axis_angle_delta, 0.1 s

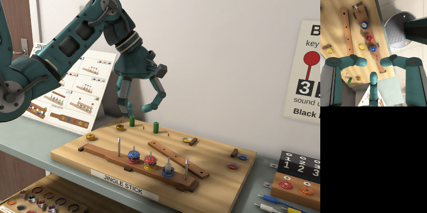R 387 -97 177, 0 -1 -100, -66 75 0, 35, tips 0 -26 136, 22 13 137, -22 13 137. Base. Camera -133 -460 414, 82 46 -33, 50 -86 5

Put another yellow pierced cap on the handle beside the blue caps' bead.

position: 0.2 -0.1 -0.5; rotation: 0.00 0.00 -1.00 2.0; gripper: 3.5; thumb: 0.0 0.0 -0.1; index: 0.0 0.0 0.0; middle: 0.0 0.0 0.0
base: 0.0 0.0 0.0
